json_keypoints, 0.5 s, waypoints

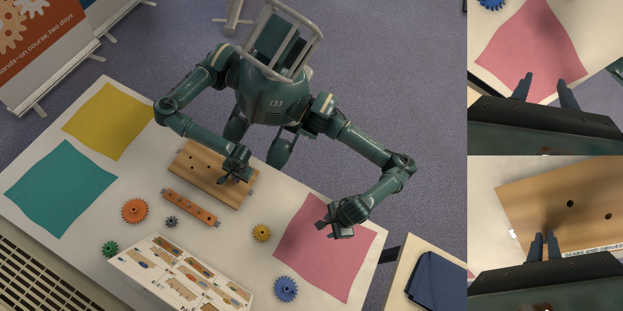R 361 54 849, 1 0 -100, 0 -100 0, 11. L 381 427 955, 1 -1 -100, -81 -58 0, 50. Base. Camera 763 208 1955, -39 -17 -90, -51 86 6
{"right": {"points": [360.0, 54.1, 969.4, 360.7, 69.9, 849.4, 360.6, 39.1, 849.3]}, "left": {"points": [379.8, 427.3, 1075.4, 352.6, 406.3, 955.3, 409.5, 447.0, 955.6]}, "base": [0.0, 0.0, 0.000]}

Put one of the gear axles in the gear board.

{"right": {"points": [360.9, 53.4, 971.2, 361.2, 63.8, 851.2, 361.2, 43.8, 851.1]}, "left": {"points": [380.5, 427.6, 1075.2, 353.1, 406.5, 955.0, 410.0, 447.2, 955.3]}, "base": [-0.1, 0.0, 0.000]}
